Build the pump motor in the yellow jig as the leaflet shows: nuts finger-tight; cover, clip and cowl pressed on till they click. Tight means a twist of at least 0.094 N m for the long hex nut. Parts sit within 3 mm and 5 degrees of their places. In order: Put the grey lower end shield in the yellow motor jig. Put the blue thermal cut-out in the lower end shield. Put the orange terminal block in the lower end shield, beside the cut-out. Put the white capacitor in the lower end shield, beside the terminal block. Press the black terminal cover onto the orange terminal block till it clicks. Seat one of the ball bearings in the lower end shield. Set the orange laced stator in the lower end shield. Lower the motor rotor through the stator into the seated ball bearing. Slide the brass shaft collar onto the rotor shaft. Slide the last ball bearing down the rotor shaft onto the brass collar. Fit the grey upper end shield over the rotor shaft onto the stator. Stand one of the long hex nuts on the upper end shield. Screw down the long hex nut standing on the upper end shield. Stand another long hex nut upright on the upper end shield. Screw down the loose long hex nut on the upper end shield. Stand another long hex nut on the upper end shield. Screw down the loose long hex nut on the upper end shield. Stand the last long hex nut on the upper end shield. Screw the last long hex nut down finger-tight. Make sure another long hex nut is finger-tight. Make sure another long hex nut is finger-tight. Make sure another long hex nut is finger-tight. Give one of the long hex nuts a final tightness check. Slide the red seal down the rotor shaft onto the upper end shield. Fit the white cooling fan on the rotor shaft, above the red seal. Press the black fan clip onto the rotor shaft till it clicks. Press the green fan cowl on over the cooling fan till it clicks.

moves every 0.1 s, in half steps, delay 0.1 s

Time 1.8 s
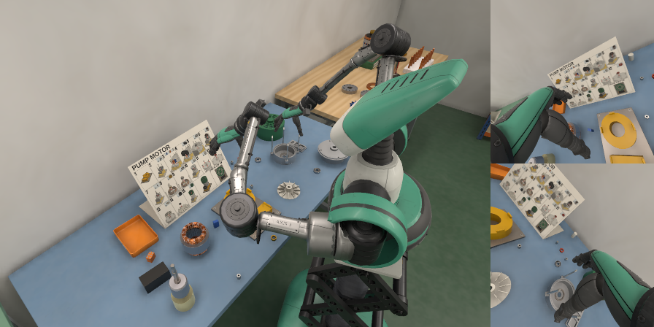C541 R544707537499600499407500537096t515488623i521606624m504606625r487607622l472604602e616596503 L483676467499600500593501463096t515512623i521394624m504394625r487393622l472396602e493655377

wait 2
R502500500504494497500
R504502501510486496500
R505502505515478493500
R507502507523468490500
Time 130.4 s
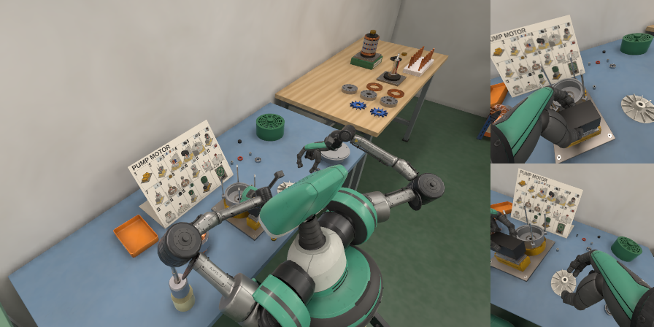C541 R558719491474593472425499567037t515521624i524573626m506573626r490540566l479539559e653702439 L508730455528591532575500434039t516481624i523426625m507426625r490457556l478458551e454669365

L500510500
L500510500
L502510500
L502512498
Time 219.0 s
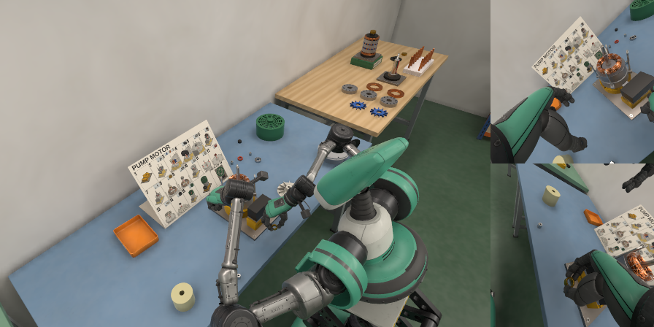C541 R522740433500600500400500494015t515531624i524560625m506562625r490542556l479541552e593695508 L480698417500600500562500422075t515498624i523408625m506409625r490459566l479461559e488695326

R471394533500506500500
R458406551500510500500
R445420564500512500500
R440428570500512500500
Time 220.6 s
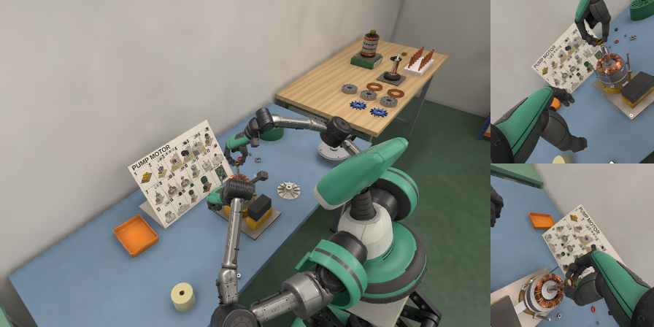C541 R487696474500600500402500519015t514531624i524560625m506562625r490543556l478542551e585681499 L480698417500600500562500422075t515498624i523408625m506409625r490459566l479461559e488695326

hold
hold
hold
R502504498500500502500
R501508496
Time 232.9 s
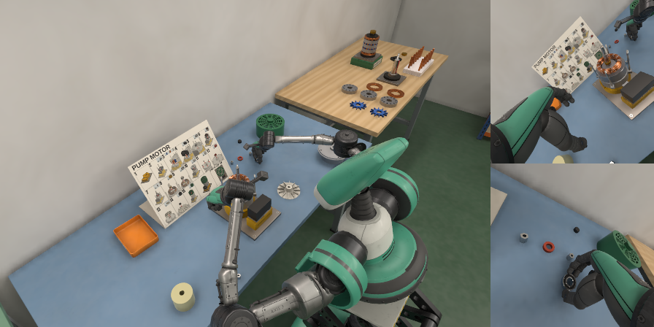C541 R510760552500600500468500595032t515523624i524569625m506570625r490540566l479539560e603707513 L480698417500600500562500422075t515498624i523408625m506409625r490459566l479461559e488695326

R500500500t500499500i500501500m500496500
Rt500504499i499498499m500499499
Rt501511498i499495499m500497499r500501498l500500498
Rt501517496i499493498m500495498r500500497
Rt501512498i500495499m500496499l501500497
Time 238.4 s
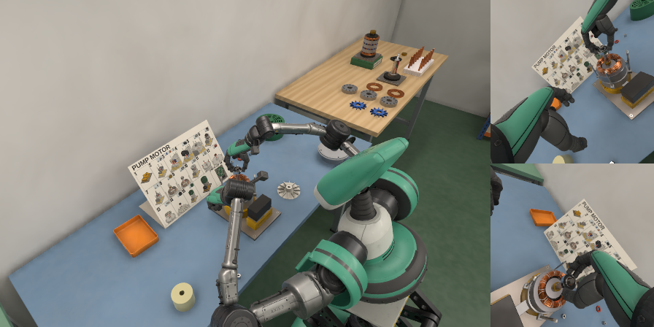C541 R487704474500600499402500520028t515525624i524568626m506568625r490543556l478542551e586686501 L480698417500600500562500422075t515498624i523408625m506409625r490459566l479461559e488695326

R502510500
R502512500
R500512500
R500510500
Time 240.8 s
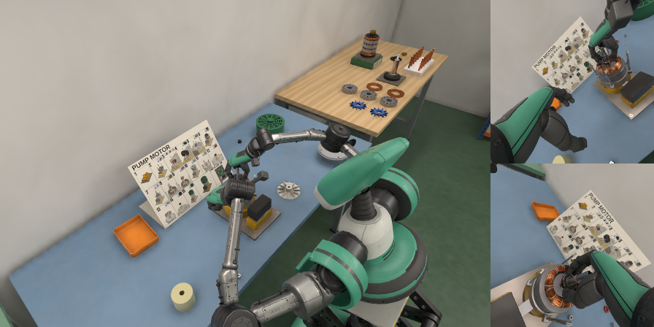C541 R488717474500600499402500520028t515525624i523568625m506568625r490543556l478542551e587692504 L480698417500600500562500422075t515498624i523408625m506409625r490459566l479461559e488695326

hold
hold
hold
Rt500510498i500495499m500496499
R500498500t500502500i500499500m500499500
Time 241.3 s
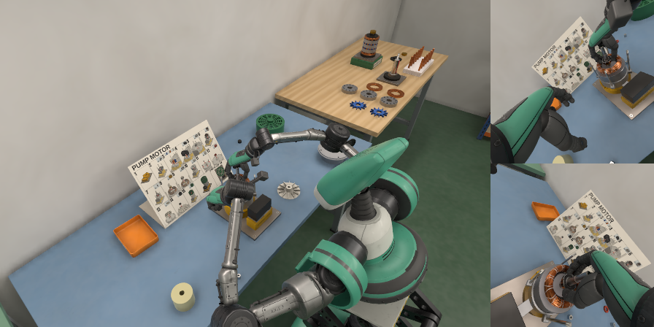C541 R487717474500600499402500520028t515525624i523567625m506568625r490543556l478542551e587692504 L480698417500600500562500422075t515498624i523408625m506409625r490459566l479461559e488695326

R502496500t500499500i500501500m500501500
Rt500499500i499502500m500502500
R500496500t500498500i500502500m500502500
R500494500t500498500i500502500m500502500
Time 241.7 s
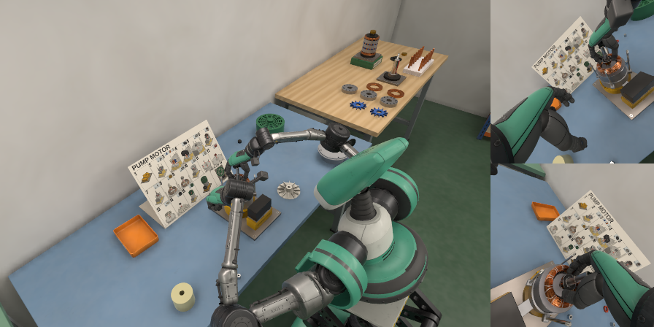C541 R488716474500600499402500520032t515523625i523570626m506570625r490543556l478542551e587692504 L480698417500600500562500422075t515498624i523408625m506409625r490459566l479461559e488695326

R500490500t500495500i500505500m500505500r500498502l500499502
R502486500r500499503l500499503
R500482498t500497500r500498507l501497504
R500480498l501499505
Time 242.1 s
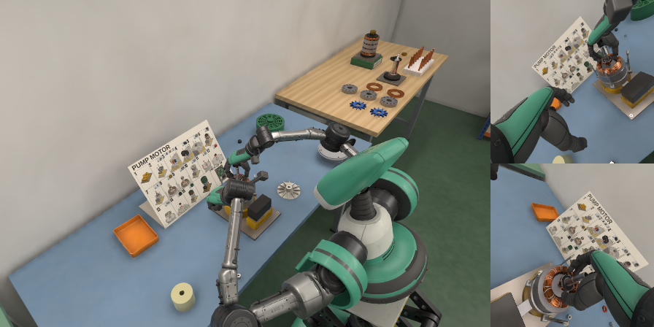C541 R488714474500600499402500520041t515518625i523574626m506574625r490541558l478541553e587691503 L480698417500600500562500422075t515498624i523408625m506409625r490459566l479461559e488695326

R500486500
Rr500500502l500500503
Rr500500502
Rr500500502l500500502
R500496500t500498500i500503500m500503500r500500502
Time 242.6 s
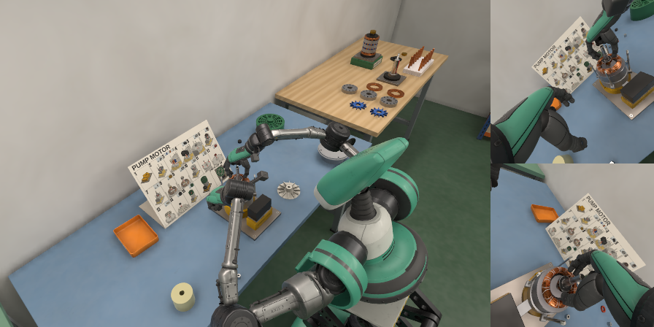C541 R487712474500600499402500520042t515518625i523575626m506575625r490540564l479539558e587690503 L480698417500600500562500422075t515498624i523408625m506409625r490459566l479461559e488695326

R500478500t500495500i500506500m500506500
R502456498r500500501
R502436498
R504430501
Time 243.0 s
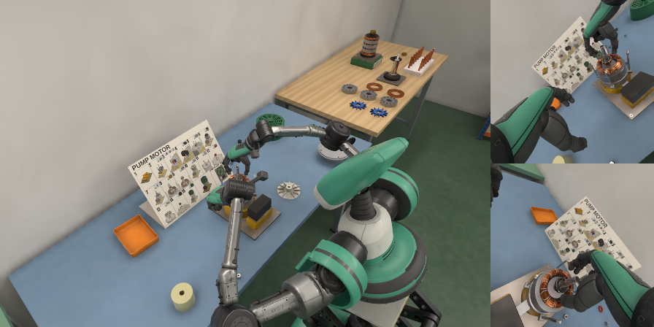C541 R488707474500600499402500520052t515514625i523580626m506580625r490540566l478539559e586688502 L480698417500600500562500422075t515498624i523408625m506409625r490459566l479461559e488695326

R518442513502506500500
R539466528500516500500
R566496546500524500500
R587520559500530500500
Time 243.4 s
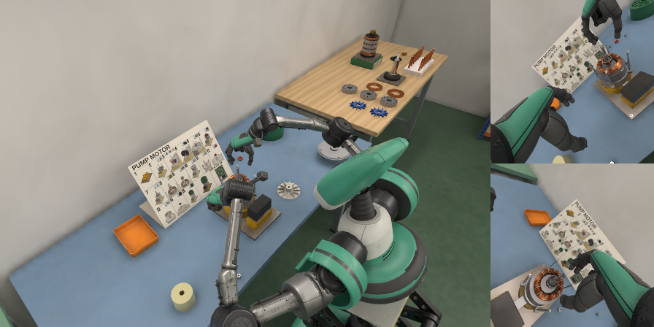C541 R493697477500600499404500527053t515513625i523581626m506581625r490540566l478539559e588683501 L480698417500600500562500422075t515498624i523408625m506409625r490459566l479461559e488695326

R594532566500532500500
R596534566500534498500
R594534566500534498500
R596534566500534498500
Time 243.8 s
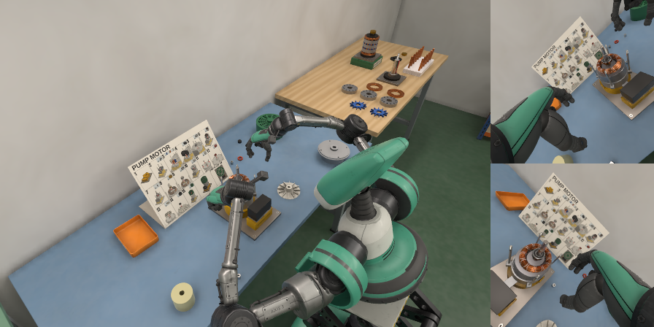C541 R512703491499600499412499548053t515513625i523581626m506581625r490540566l478539559e605687510 L480698417500600500562500422075t515498624i523408625m506409625r490459566l479461559e488695326

R596534566500534498500
R596534566500534498500
R593534564500532498500
R593534564502532498500
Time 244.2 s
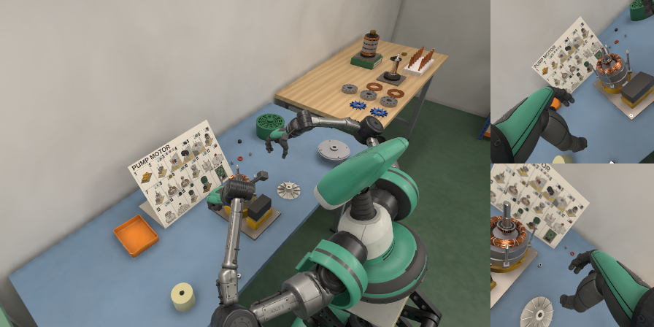C541 R531710504499600499426499568053t515513625i523581626m506581625r490540566l478540559e624692514 L480698417500600500562500422075t515498624i523408625m506409625r490459566l479461559e488695326

R594534566502534498500
R594534566500534498500e585516486
R593534564500534498500
R593532564500534498500
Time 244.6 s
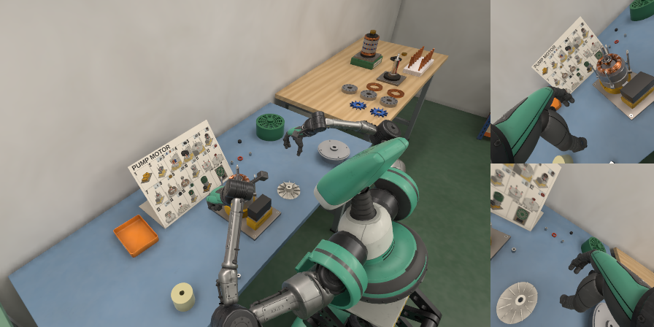C541 R550717518499600500444499583053t515513625i523581626m506581625r490540566l478540559e642697513 L480698417500600500562500422075t515498624i523408625m506409625r490459566l479461559e488695326

R593534564500532498500
R594532566500532498500
R593534564500534498500
R593532564500534498500
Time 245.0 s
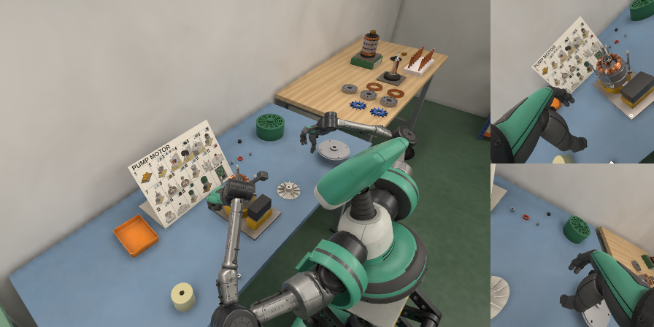C541 R569724531499600500465500594053t515513625i523581626m506581625r490540566l478539559e659702508 L480698417500600500562500422075t515498624i523408625m506409625r490459566l479461559e488695326

R593532564502534498500
R593532564502534498500
R593534564500534500500
R591534564500532500500
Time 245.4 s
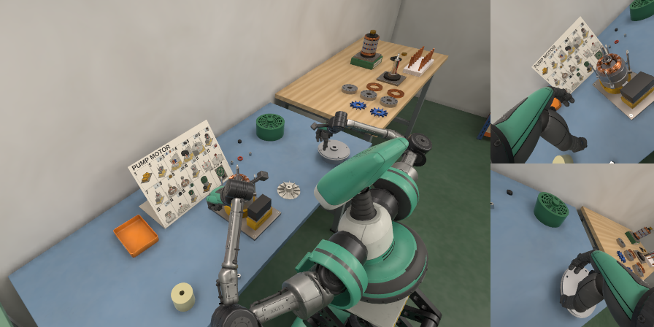C541 R588731545500600500489500599053t515513625i523581626m506581625r490540566l478540559e671705500 L480698417500600500562500422075t515498624i523408625m506409625r490459566l479461559e488695326

R587530561500530500500e532510473
R580528556502528498500e523510478
R560522543502522498500
R541518528502516500500
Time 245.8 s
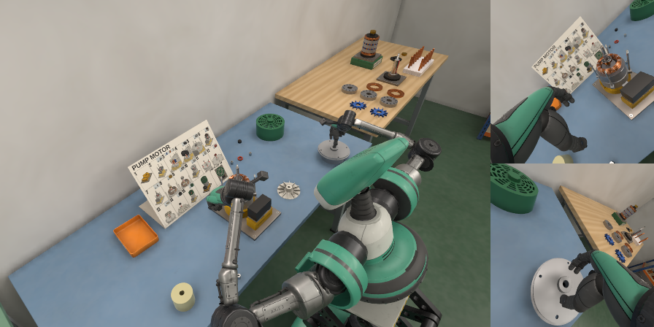C541 R606737557500600500510500600053t515513625i523581626m506581625r490540566l478540559e678707494 L480698417500600500562500422075t515498624i523408625m506409625r490459566l479461559e488695326

R520510513
hold
hold
hold
hold
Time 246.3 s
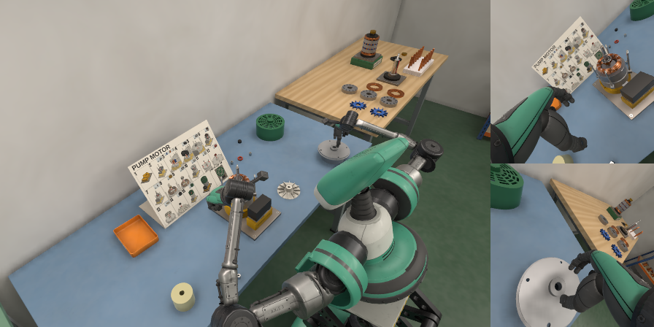C541 R609739560500600500514500599053t515513625i523581626m506581625r490540566l478540559e679707492 L480698417500600500562500422075t515498624i523408625m506409625r490459566l479461559e488695326

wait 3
R498498498
hold
R500498500
hold
hold
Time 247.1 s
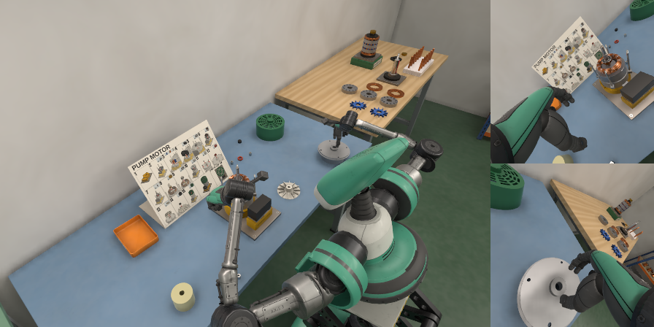C541 R609739559500600500514500599053t515513625i523581626m506581625r490540566l478540559e679707492 L480698417500600500562500422075t515498624i523408625m506409625r490459566l479461559e488695326

R497500496
R493502493
R491502493
R491504493498500498500
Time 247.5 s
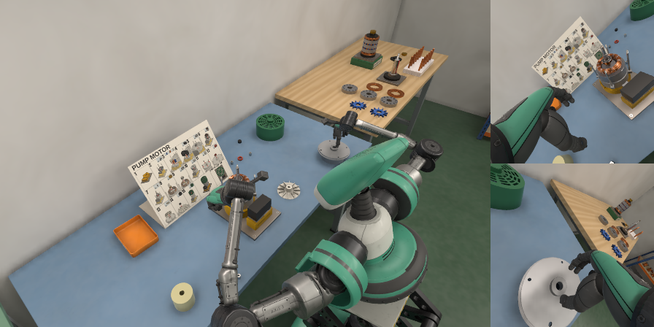C541 R608739559500600501514500599053t515513625i523581626m506581625r490540566l478540559e679707492 L480698417500600500562500422075t515498624i523408625m506409625r490459566l479461559e488695326

R493504493
R493504493
R495506495
R497510496
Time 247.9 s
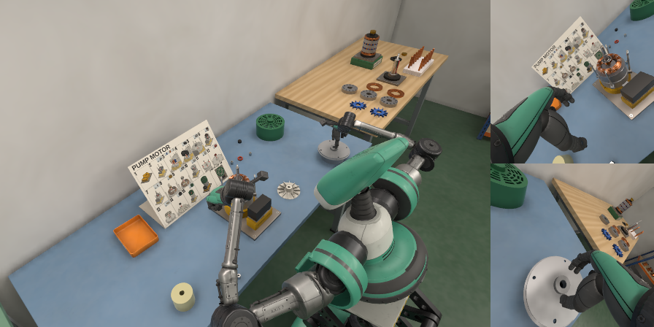C541 R607740558501600500515500599053t515513625i523581626m506581625r490540566l478540559e678706493 L480698417500600500562500422075t515498624i523408625m506409625r490459566l479461559e488695326

R500510498
R500510500
R500510500
R500512500
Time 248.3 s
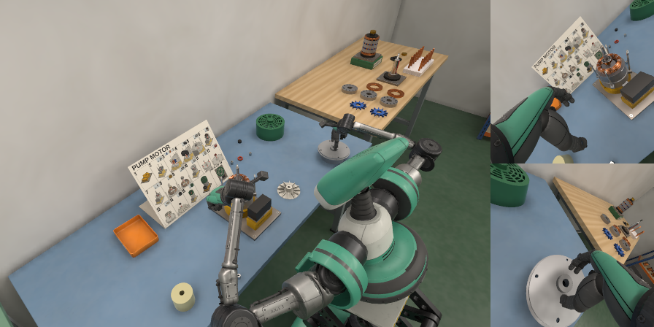C541 R606742557501600499514500599053t515513625i523581626m506581625r490540566l478540559e678706493 L480698417500600500562500422075t515498624i523408625m506409625r490459566l479461559e488695326

R500510500
R500510500
R500510500
R500512500
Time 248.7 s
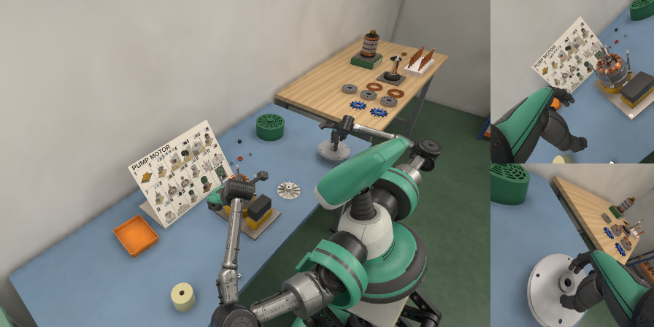C541 R606744557501600500514500599053t515513625i523581626m506581625r490540566l478540559e679706493 L480698417500600500562500422075t515498624i523408625m506409625r490459566l479461559e488695326

R500512500
R500510500
R502510500
R502510500
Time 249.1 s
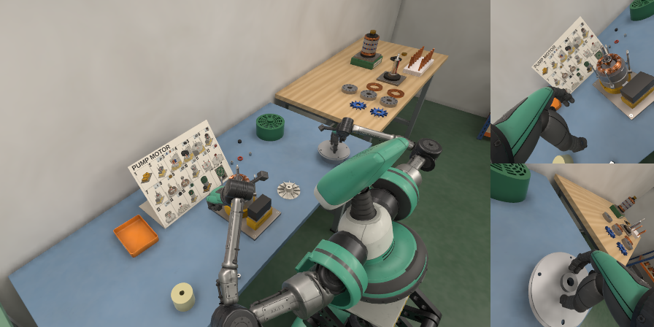C541 R606746557501600500514500599053t515513625i523581625m506581625r490540566l478540559e679706493 L480698417500600500562500422075t515498624i523408625m506409625r490459566l479461559e488695326

R500498500
Ri501500500
hold
hold
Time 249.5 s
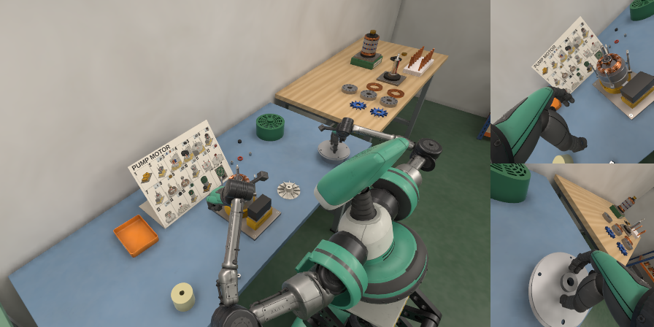C541 R606746557501600500514500599053t515513625i524581626m506581625r490540566l478540559e679706493 L480698417500600500562500422075t515498624i523408625m506409625r490459566l479461559e488695326

hold
hold
R502500500500502502500t500505500i499495500m500496500
R504500497m500495500
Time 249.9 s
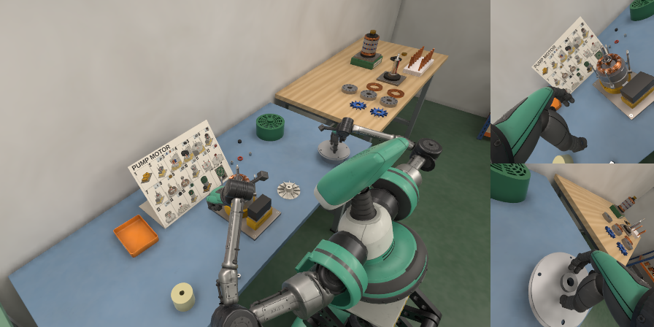C541 R606746557501600499515500599053t515513625i524581625m506581625r490540566l478540559e679706493 L480698417500600500562500422075t515498624i523408625m506409625r490459566l479461559e488695326

Rt500505500i500495500m500495500
Rt500505500i500495500m500495500
Rt500504500i500495500m500495500
Rt500505500i500495500m500495500
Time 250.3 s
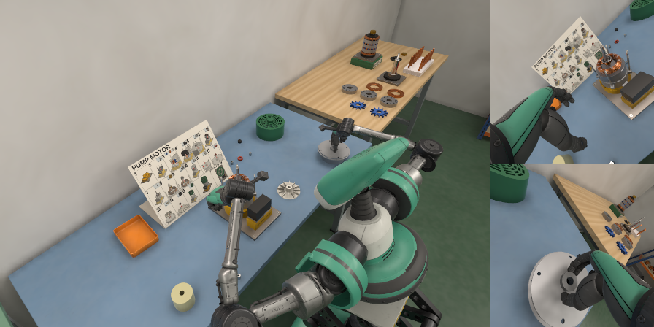C541 R607746557500600500515500599040t515519625i524574625m506574625r490540566l478540559e679706492 L480698417500600500562500422075t515498624i523408625m506409625r490459566l479461559e488695326

Rt500505500i500498500m500495500
Rt500505500i500500499m500501500
Rt500508498i499495499m500496499
Rt502524493i498486497m500488496r500500498l500500498
Rt504538484i498478494m499479492r500500497
Rt505542481i498476493m499478491l501500497
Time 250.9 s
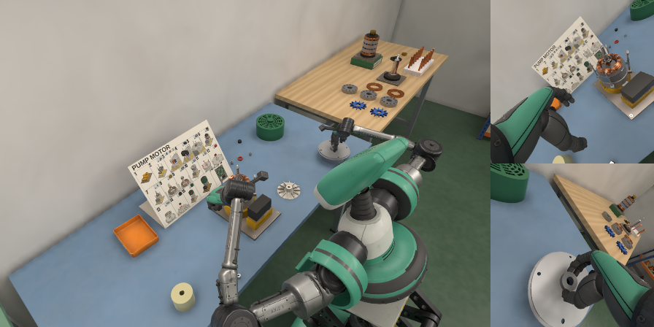C541 R607746557500600500515500599033t515524624i524572625m506572625r490540565l478540559e679706492 L480698417500600500562500422075t515498624i523408625m506409625r490459566l479461559e488695326

Rt505542481i497476493m499478491r500500497
Rr500500497l501501498
Ri497476492l500501498
R502500500500500500500r500500497l500500498
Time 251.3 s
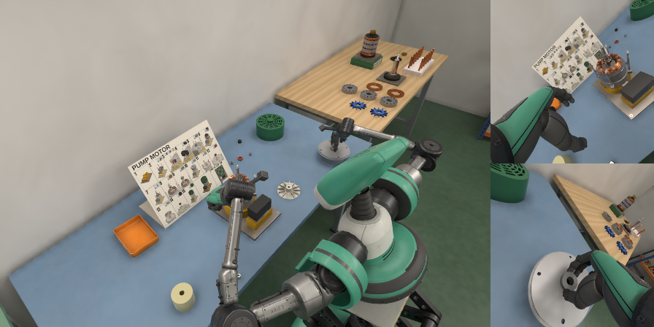C541 R607746557500600500515500599031t514525624i524571625m505571625r490540562l479540556e679706492 L480698417500600500562500422075t515498624i523408625m506409625r490459566l479461559e488695326

Rl500500498
R500496500t506538483i497478493m501480491r500501497l500501498
R500478500t505531489i497482495m501484494r500501497l500501498
R493458495500498500500t505530489l500501498
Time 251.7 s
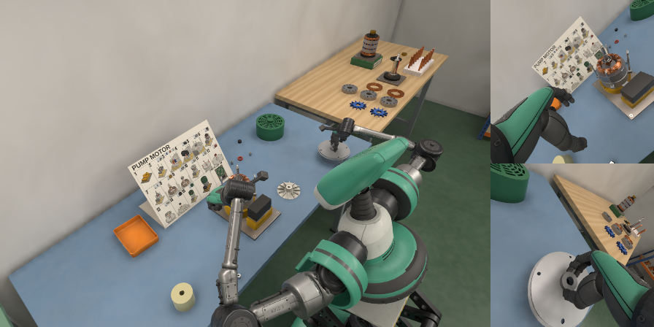C541 R607746557500600500515500599031t514525624i525571625m505571625r490540559l479540553e679706492 L480698417500600500562500422075t515498624i523408625m506409625r490459566l479461559e488695326

R466442479502488502500t505535486i496480494m499482493r499501499
R438436457502478500500t505539483i496478493m499480492l500501499
R420436442500470500500t505542481i497476492m499478491r499502499
R415438439500468500500m500479491
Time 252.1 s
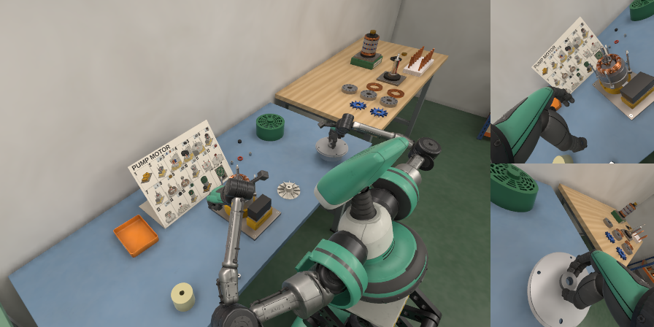C541 R601738553500600500507500600031t516525624i523571625m505570625r490541557l478542551e677706494 L480698417500600500562500422075t515498624i523408625m506409625r490459566l479461559e488695326

R413440439500468500500
R415440439500468500500
R415440439500468500500
R413440439500468500500
